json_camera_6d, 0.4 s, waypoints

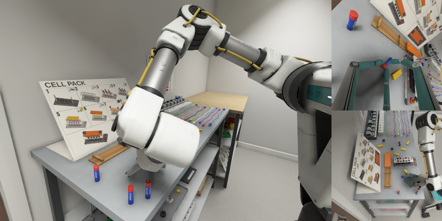R -84 175 504, -33 42 84, 69 -50 52, 27, tips 0 -19 200, 17 10 200, -18 10 199. Base. Camera 325, 5 -96 -27
{"arm": {"position": [-0.084, 0.175, 0.504], "rotation": [-0.647, -0.753, 0.121, 0.686, -0.505, 0.524], "gripper": 0.027, "thumb": [0.000, -0.019, 0.200], "index": [0.017, 0.010, 0.200], "middle": [-0.018, 0.010, 0.199]}, "base": [0.000, 0.000, 0.000]}

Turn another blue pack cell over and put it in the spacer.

{"arm": {"position": [-0.087, 0.159, 0.507], "rotation": [-0.851, -0.504, 0.148, 0.375, -0.386, 0.843], "gripper": 0.029, "thumb": [0.000, -0.020, 0.200], "index": [0.017, 0.010, 0.200], "middle": [-0.018, 0.010, 0.199]}, "base": [0.000, 0.000, 0.000]}
